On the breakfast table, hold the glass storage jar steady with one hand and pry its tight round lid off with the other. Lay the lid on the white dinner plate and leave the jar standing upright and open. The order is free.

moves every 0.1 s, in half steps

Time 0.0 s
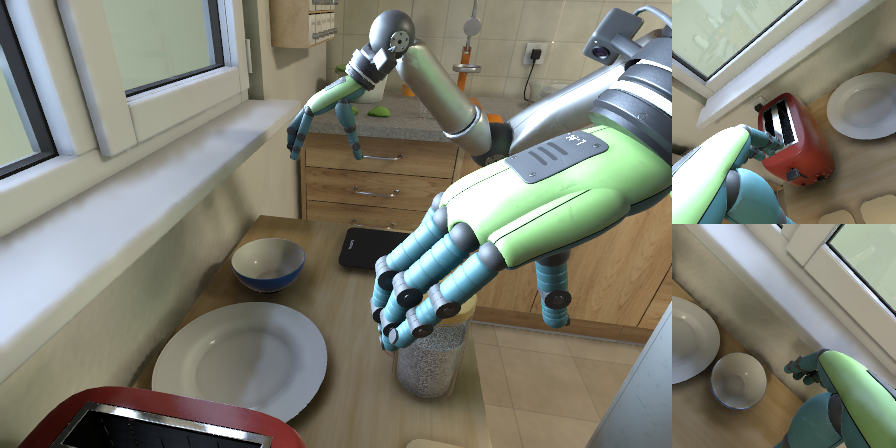C530 R499562422501600500400501501096t515488623i521606624m504606625r487607622l472604602e585565447 L527548304501600500600499497096t515512623i521394624m504394625r487393622l472396602e582538233

hold
Rt500499499i500502499
Rt500492497i500509496m500505498r500503499
Rt499485492i500515491m500514492r500509495l499505497
Rt501480487i500522485m500516489r500515490l499511492
Rt501484488m500515488r500517488l498518484
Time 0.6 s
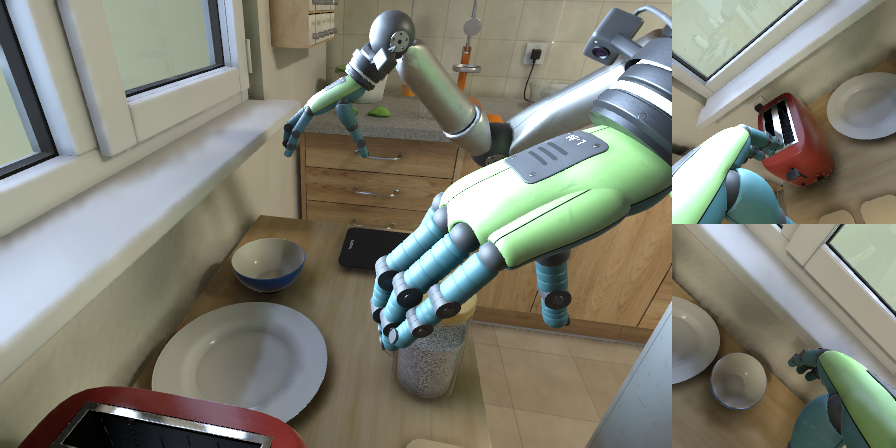C530 R499562422501600500400501501096t515474616i521619617m504618618r487615617l471609599e585565447 L527548304501600500600499497096t515512623i521394624m504394625r487393622l472396602e582538233

Rt499491492i500510491r500511491l499513488
Rt499495495m500508494r500508494
Rt500498496m500505496r500506495l499504495
Rt500499498i500501499
Rt500499499 Lt500501499i500498499
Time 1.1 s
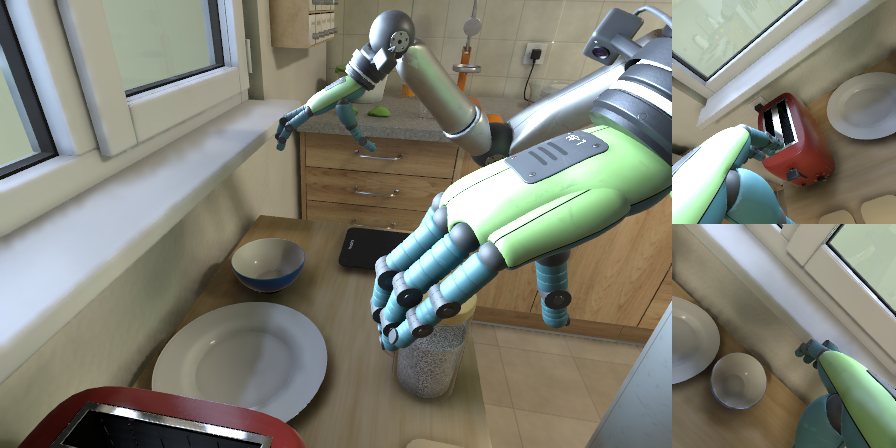C530 R499562422501600500400501501096t515464606i521629608m504630608r487630605l470623586e585565447 L527548304501600500600499497096t515512623i521394624m504394625r487393622l472396602e582538233

Lt500508497i500491496m500495498r500498499
Lt499515492i500484491m500490494r500492495l499495497
Lt500520487i500479485m500481487r500485490l499489492
Lt501517487i500483488m500482486r500483488l498482484
Lt499510491i500490490l499487488
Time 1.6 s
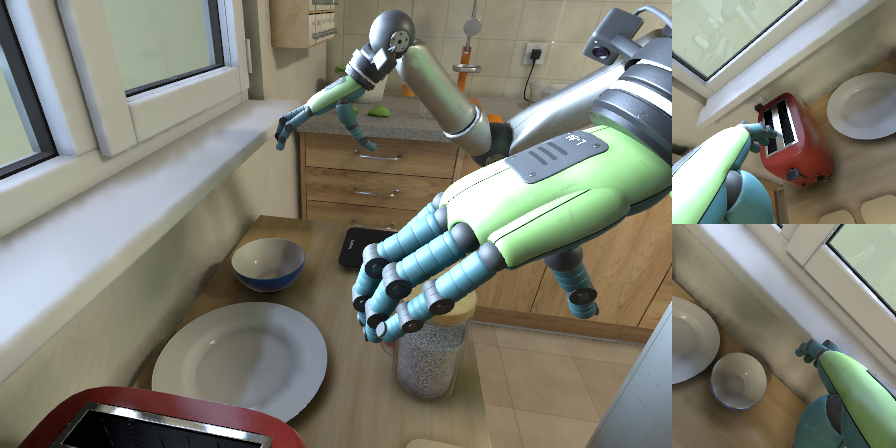C530 R499562422501600500400501501096t515463606i521630607m504631608r487631604l469624585e585565447 L527548304501600500600499497096t515531612i521375613m504376614r487379612l471385594e582538233

Lt500505494i500495494m500493494r500492494
Lm500497498r500494495l499496495
Li500501501m500500501r500498498l500499498
R504502498497500501500 L501502506t500496504i500505504m500505504r500505504l502504504
R510508495493500500500 L504502512500502500500t500496505m500505505r500505504
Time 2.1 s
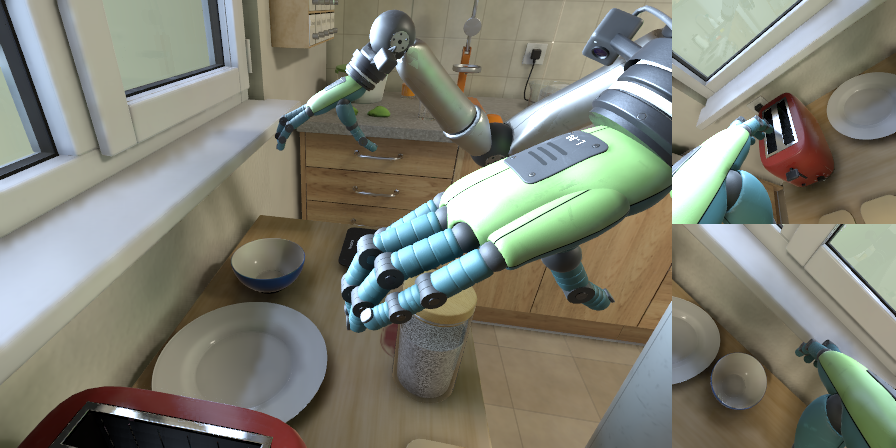C530 R500562422500600499400500501096t515463606i521630607m504631608r487631604l469624585e586565447 L527549304501600500600499497096t515535607i521372609m504371610r487372607l471379589e582538233

R520516486483500501500 L506504525500504500500i500506504m500505504r500505504
R532526478471502501500 L509508539500508500500t500497503i500504504m500505504r500503503l500499499
R540532473467502501500 L512512550500508500500t500496503
R542534470464502501500 L513512552500508500500i500499500m500501500
R543536468461502502500 L514514553500510500500t500497502i500502501m500502501
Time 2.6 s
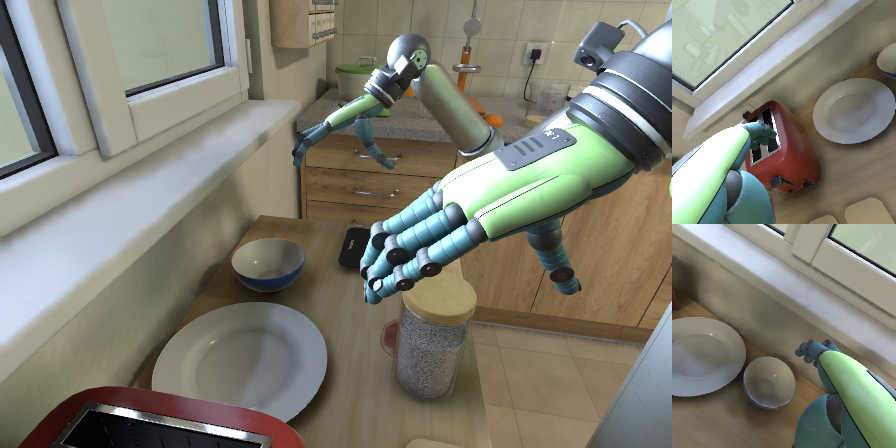C530 R508569415499597474400499503096t515463606i521630607m504631608r487631604l469624585e596576444 L529551315501600500600499491096t515529614i521378614m504378615r487378612l472383592e575542240

R542536470461500502500 L513514552500510500500t500499500i500501500m501500500
R542536470462500500500 L511514554500510500500t500499501i500503502m500501501e473510533
R542536470464502501500 L513514552500508500500t500501499i501500500m500499500e473496525
R541536467464502501500 L514514553500508500500i500499500e474496526
R541538467462502500500e574534482 L514516553502510501500
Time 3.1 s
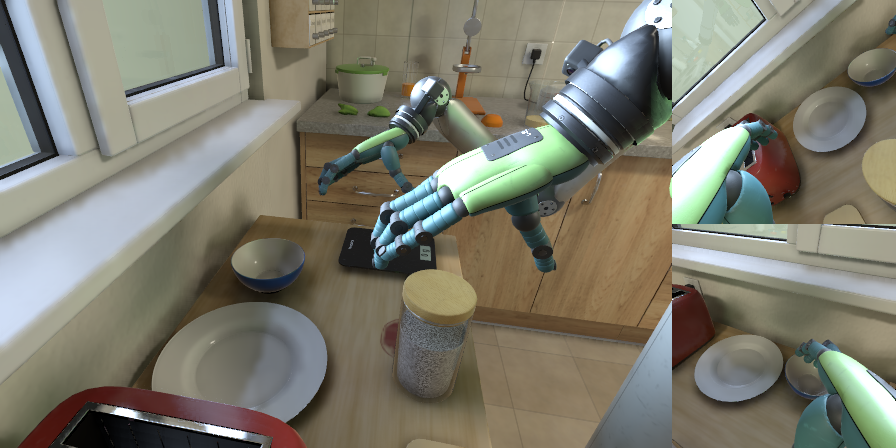C530 R520578405496582442400499505096t515463606i521630607m504631608r487631604l469624585e614589436 L533555329500600500598500483096t515528614i521379615m504378616r487378612l472383592e568544249

R541540467461502502500e579528490 L513518552500510500500
R540538469463502503500e578524484 L514518551500510500500
R540540466462502500500e578518492 L513518552500510500500
R538540465462500500500e574512494 L512520550500508500500
R537542462462500500500e573508496 L512522550500508500500
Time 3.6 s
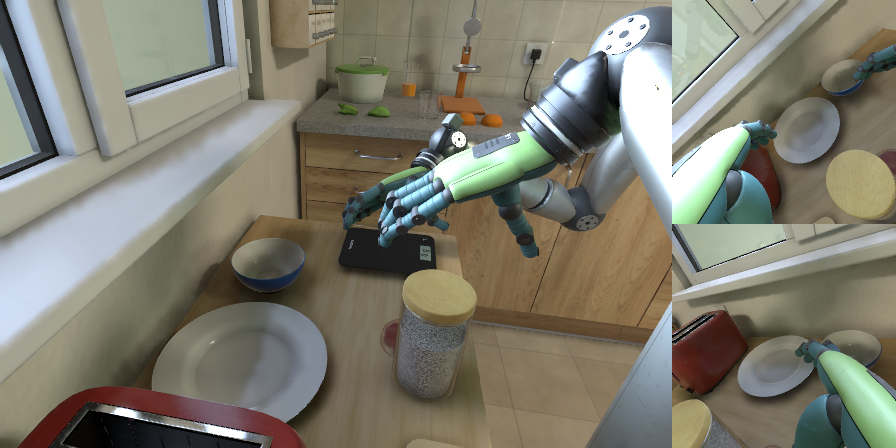C530 R531588395494556417400499507096t515463606i521630607m504631608r487631604l469624585e636595433 L537560344500600499596500473096t515528614i521378615m504378616r487378612l472383592e562549260

R536542461464502501500e568506492 L513524548502510501500
R535542463464502501500e562502494 L511528547502510501500
R534542460461502502500e557502488 L509532546500508500500
R529542457468502502500e545500492 L509534539500508500500
R525540452478502501500e530500493 L508534529500508500500
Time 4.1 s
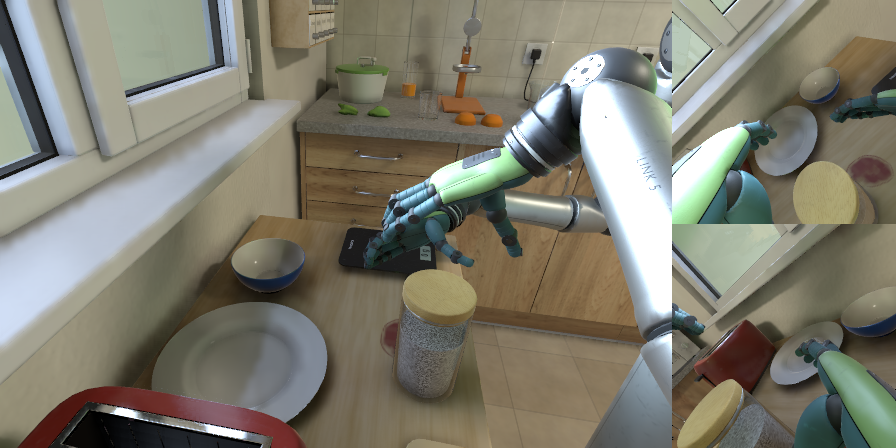C530 R539598383491526404400500509096t515463606i521630607m504631608r487631604l469624585e652595431 L540568356500600500594500465096t515528614i521378615m504378616r487378612l472383592e561554269

R516532458488500500500e517500496 L504528517500506500500
R507524469e505500503 L500520507
R502512482e500498504 L501512503501502498500
R501504494e501500503
L500500500
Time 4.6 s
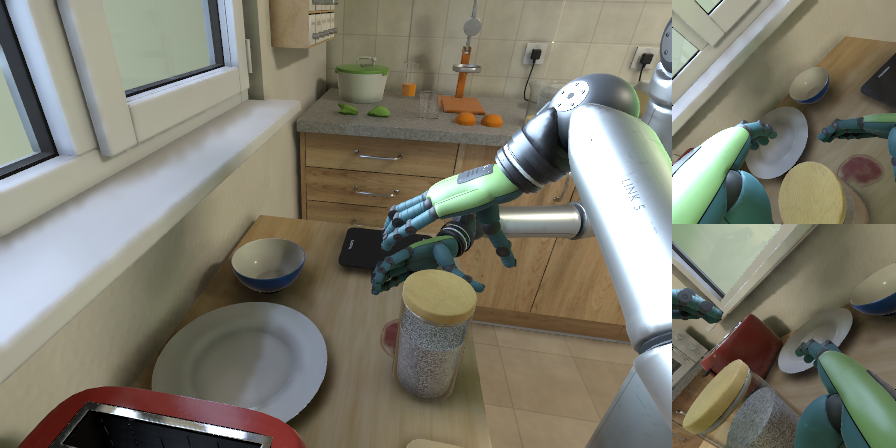C530 R542603376491521403400500509096t515463606i521630607m504631608r487631604l469624585e654595431 L540573358501600500593499462096t515528614i521378615m504378616r487378612l472383592e562556269

hold
Rt500501501i500499501m500499501r500499501l501500501 Lt500499500i500502501m500501500r500501501l500501501
R498500492t500506506i500493506m500494506r500493506l502495505 L500508500t500495504i500507505m500506504r500506504l500505505
R497502477t500512510i500488510m500488510r500488510l502492508 L498522499m500505504
R496506460t500511509i500489509m500488509r500489509l502492508e493502493 L498538499i500506504m500505504r500506504
R495510447t500508505i500493504m500494504r500494504l500499502e486502501 L498552499t500497501i500503501m500503502r500503502
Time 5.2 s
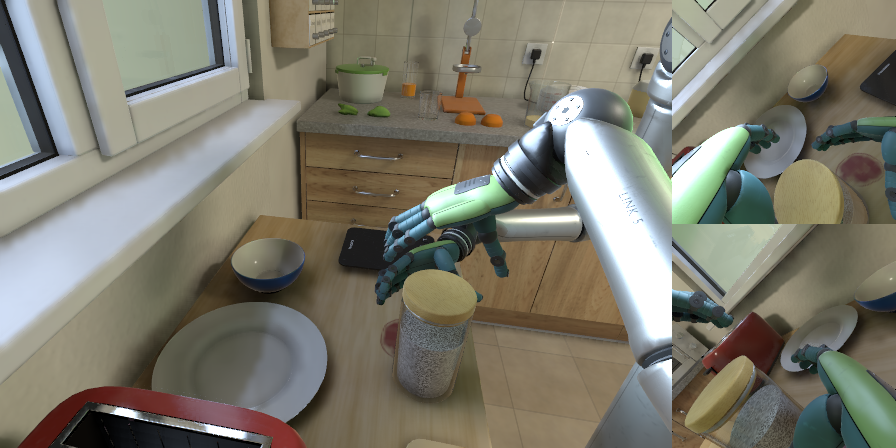C530 R541604371491521403400500509096t515473615i521620616m504620617r487621613l472616593e653595430 L540577358501600500593499462096t515524617i521385619m504383620r487384616l472388596e564558268

R496510446t500501501i500497501m500499500r500497502l500498502e486502492 L498554499
R496510453t500505502i500493503m500497501e489502491 L500548500t500498501
R498506466t500497498i500500501m500499501e488500500 L502534501t500499500i500502501m500502500
R498504480t501500500i500501500e490498508 L500522500t500502499i500499500m500501500
R499504490t500506502i500498501m500498501e495498509 L498512499t500499500i500499500
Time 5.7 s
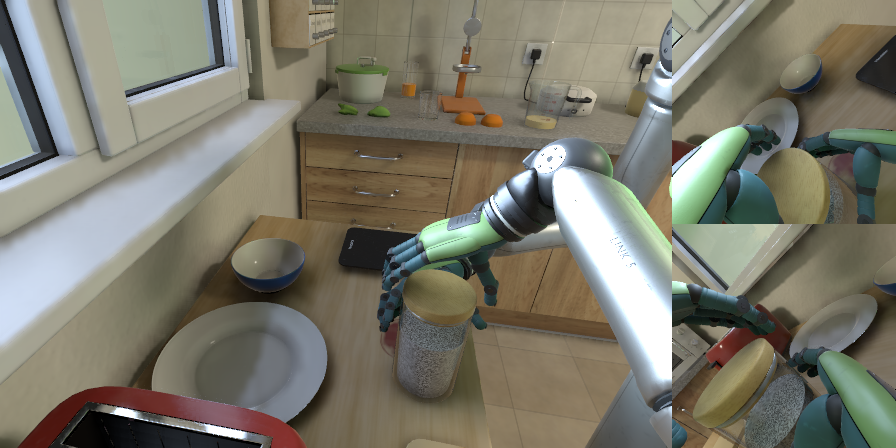C530 R540606360491520403400500509096t515476616i521615618m504617619r487618615l472615594e649596430 L540588358501600500593500462096t515521618i521387620m504386621r488385617l472388597e568562266

Rt500501500i500501499m500500501e497500505 L500504500t500495502i500502501m500501501
R500500500m500501500 Lt500499501i500501500m500499500
Rm500501500 Li500499500
Rm500499501r500499501 Lt500501500i500499500m500500501r500501500
R498500499t500505503i500495503m500493504r500493504l500495504 L500502500t500494504i500506504m500506504r500507504l500505504
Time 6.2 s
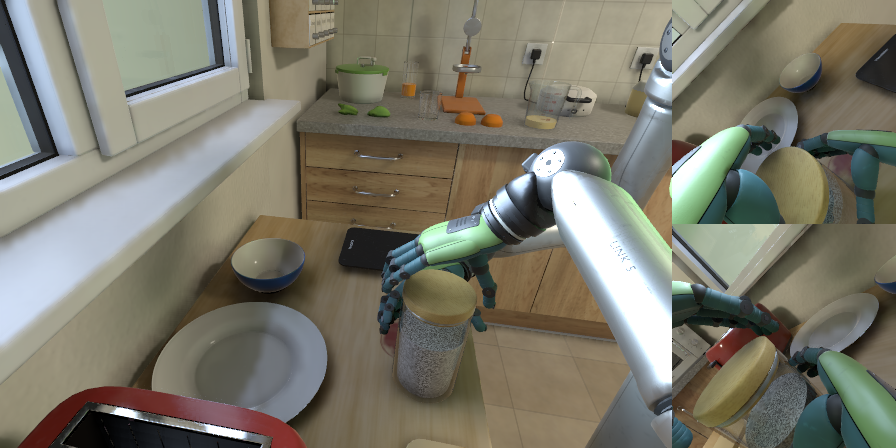C530 R540606360491521403400500509096t515477617i521616618m504617620r487617616l472614595e649596430 L540589358501600500593500462096t515520619i521387620m504386621r488386617l472388597e568562266

R500500496t500511507i500489507m500487506r500488506l500490508 L500504500t500489505i500512505m500512504r500512504l500510507
R500500493m500487504r500487505l500490508 L498504499t500487505i500515505m500513503r500511504
R499500494i500488505m500488503r500488502l501490506 L498504499t500487502i500514502m500512501r500510501l501510506
Rt500508502i500498501m500490501r500490501l501491505 Lt500499500i500498499m500511500r500511500l501509504
Rt500511502m500499501r500488500 Li500498499m500502500r500506500l500506503
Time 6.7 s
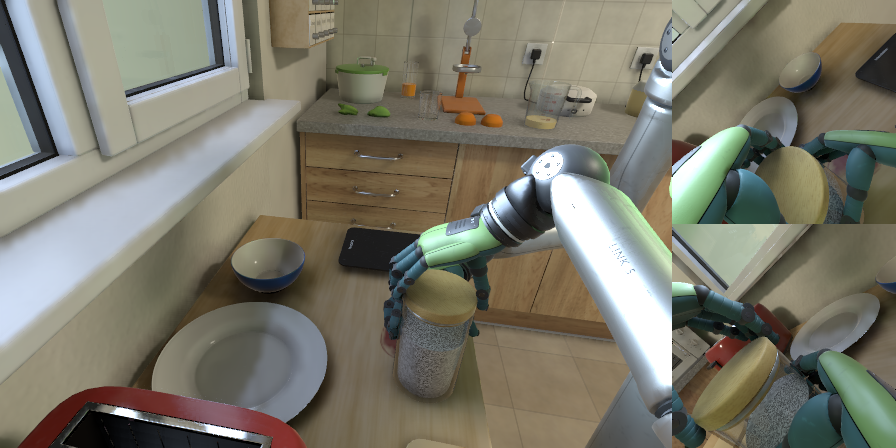C530 R540606359491521403400500509096t515489623i521606624m504601625r487600621l472599605e648596430 L540590358500600500593500462096t516514622i521398625m504401625r488404621l473404606e568562265

R503500495500500500500t500507502i500497501m500499500r500498500l500499501 L500502500t500487504i500503502m500503501r500501500l500501500
Rt500518504i500488504m500495501r500498501 Lt499471506i500513504m500505501
Rt501531503i499481504m500490500r500499501 Lt500461505i499518504m500508501
Rt501534503r501494501 Lm500509500l500499500
Rt500537503i500479504m500485500l500499500 Lt502463504
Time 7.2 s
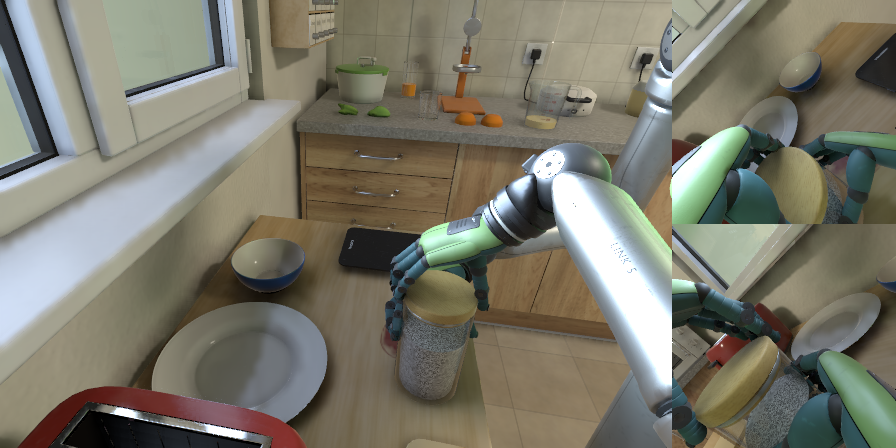C530 R540606358491521403400500509095t516493624i521603625m504602625r487601621l472598605e649596429 L540589358501600500593499463096t514512623i521399626m504401626r488403621l472402606e568562265

Rt499535503m500484500r501493501l500497501 Lm501510500
L497504501500500504500
R499504502 L499502502502500508500t503465504
L500500500504500509500
L500496500504500512500
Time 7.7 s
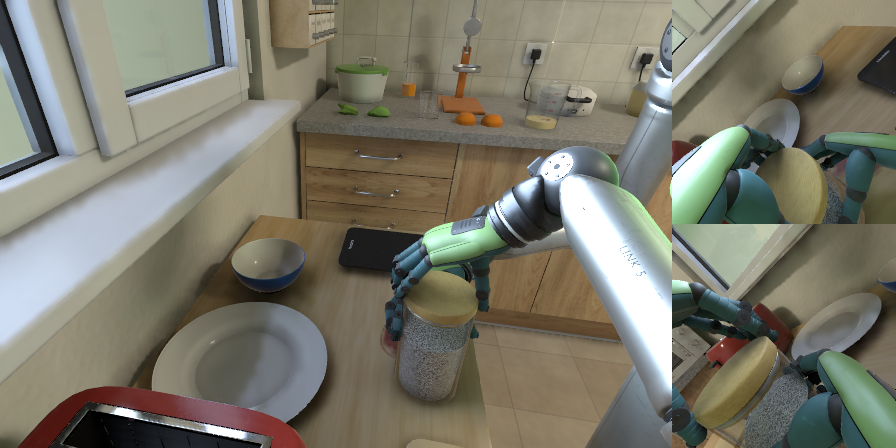C530 R540606358491521403400499509095t516491624i521602625m504601626r488600621l473594607e649596429 L540589358497600501593503462096t514511623i521399626m504401626r488403621l472403606e569562265

L500494500506500513500
L500490500506500513500
L500486500506500513500
R501502503 L502484501504500512500m499512500r500506501
R501500503t497537503i499482504m500486500l499502499 L502478501
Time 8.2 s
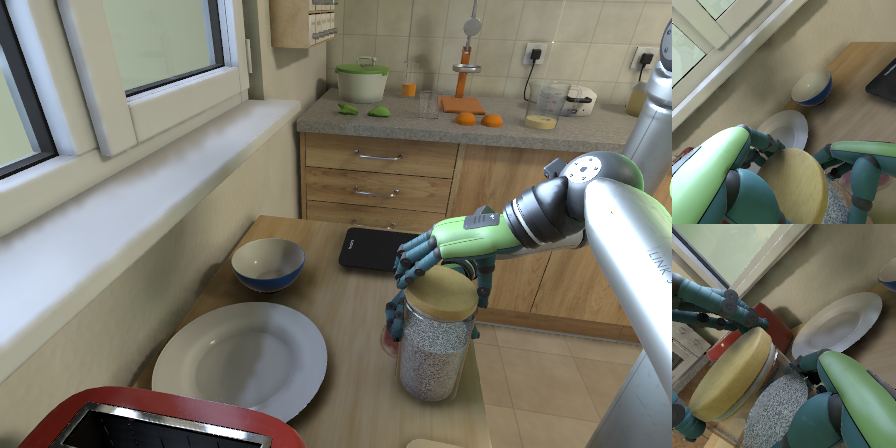C530 R540606358491521403400500509095t516491624i521602625m504600626r488600622l473594607e649596429 L541586358487599505592514463095t516510624i520399626m504400626r487404622l472403606e571563262

L499470502
L499466502499500497500t500467503r500503500
L499466502
L497474501499500497500
hold
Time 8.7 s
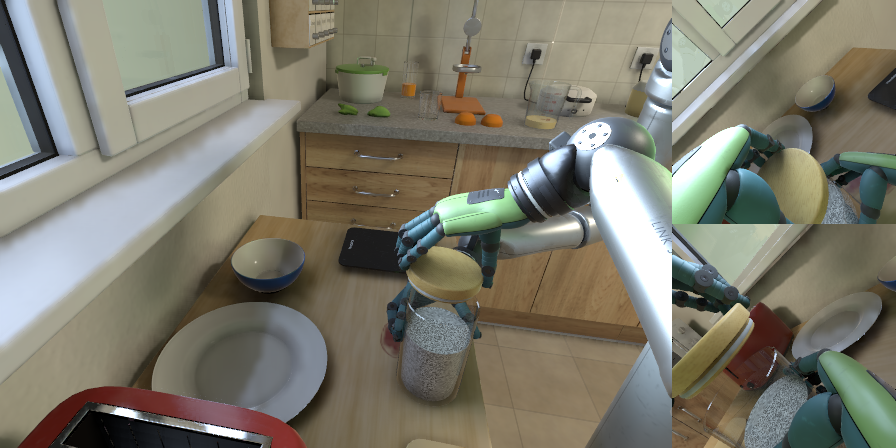C530 R540606358491521403400500509096t515490624i521602625m504599626r488599622l473594607e649596429 L540578358488599505592513463095t516510624i520399626m504400626r487404622l472403606e568560265

hold
Rm500488499l499503499 Lt499468503i501517503r501502500
L500500500
Rt499527504i500488503m500492500r500497500l499502499 L497500501
Rt500507502i500496501m500498500r500499500l500499500 L484500499e492490498
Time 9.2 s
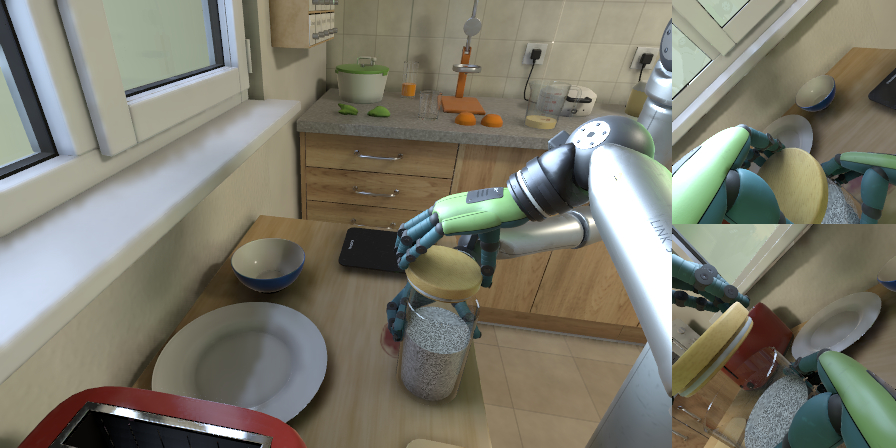C530 R540606358491520403400500509096t515489623i521603625m504599626r488599622l473596607e649596429 L540578358488599505592513463095t515509624i521400626m504400626r488403621l472403606e567560265

Rt500499500i500501500m500501500r500501500l501498501 L465500500499500497500
Rt500500499m500502500r500502500l501500500 L438502502t498468503i500516503r500504501
R497500501t500500499i500502499m500503500r500503500l500501500 L417504505501500498500
Rt500500499i500503499m500503500r500503500l500502499 L405506505502500497500
Rt500494497i500506497m500509498r500508499l499507497 L402508503
